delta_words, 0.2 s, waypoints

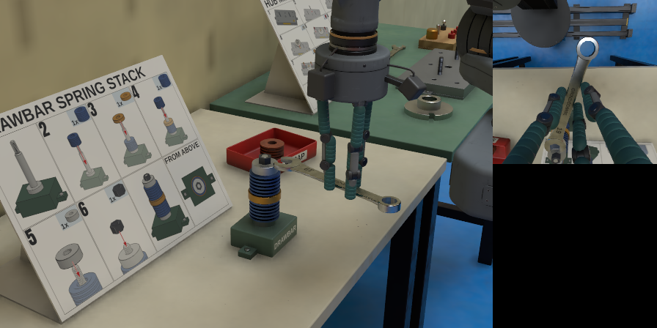R 142 467 965, 0 100 -1, 20 -1 -98, 30. Camera 631, 0 41 91, 100 0 0

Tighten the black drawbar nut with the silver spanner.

R left 7 up 1 away 5 tipaway 0 close 30
